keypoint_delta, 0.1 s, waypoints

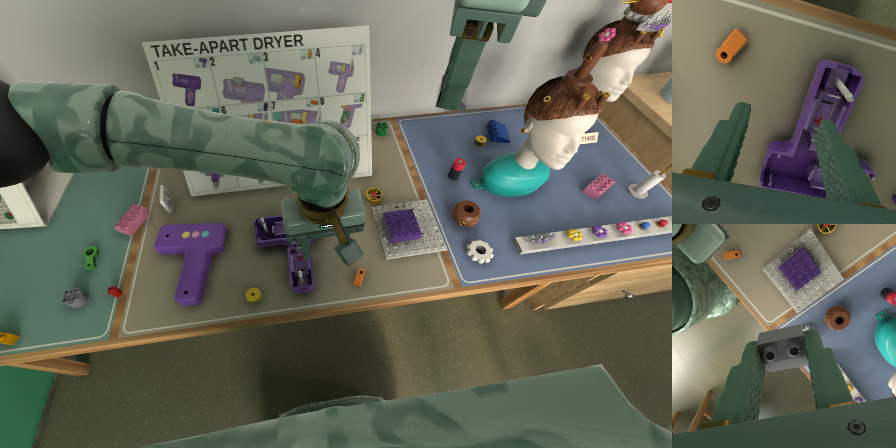R 127 194 302, 0 100 0, 27 0 96, 31. L -19 451 241, -1 100 0, -98 -1 -18, 50. Base. Head -9 57. Camera 545, 0 84 54, 100 0 0

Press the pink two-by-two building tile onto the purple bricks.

R498500500510500528493500469 L420499486503501492499501509 B500501500 E504500
